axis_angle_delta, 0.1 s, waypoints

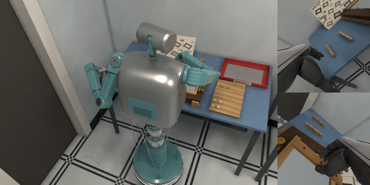R 437 30 155, 0 0 -100, 20 98 0, 19, tips 16 29 124, 22 63 125, 4 64 125. L 151 490 196, 0 0 -100, -100 0 0, 96, tips 15 12 123, 21 -106 124, 4 -106 125. Base. Camera -910 -423 1401, 60 35 -72, 41 -91 -9

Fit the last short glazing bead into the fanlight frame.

right position: 0.6 4.8 0.0; rotation: 0.07 0.01 1.00 7.8; gripper: 0.5; thumb: 0.1 1.7 -0.5; index: -0.1 -1.1 -0.4; middle: 0.0 -0.5 -0.2
left position: 0.0 0.0 0.0; rotation: -0.79 -0.60 -0.13 0.1
base: 0.0 0.0 0.0
